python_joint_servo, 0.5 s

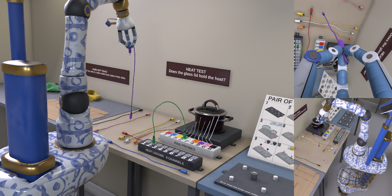R joints -59 3 -53 80 -1 77 27, 512 48 458, 38 -2 -93, 87 -35 36, 2, tips 0 -10 147, 7 5 148, -9 3 147. Torso joints 562. Base. Camera -822 -814 590, 84 48 -24, 50 -87 4
arm.servo_j([-1.021, 0.050, -0.920, 1.391, -0.024, 1.339, 0.473])
arm.gripper.move(0.002)
arm.move_thumb(0.000, -0.010, 0.147)
arm.move_index(0.007, 0.005, 0.148)
arm.move_middle(-0.009, 0.003, 0.147)
torso.move(0.562)
base.move(0.000, 0.000, 0.000)

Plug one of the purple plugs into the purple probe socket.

arm.servo_j([-0.994, 0.072, -0.925, 1.394, 0.010, 1.324, 0.387])
arm.gripper.move(0.000)
arm.move_thumb(0.000, -0.002, 0.143)
arm.move_index(0.003, -0.002, 0.145)
arm.move_middle(-0.005, 0.000, 0.145)
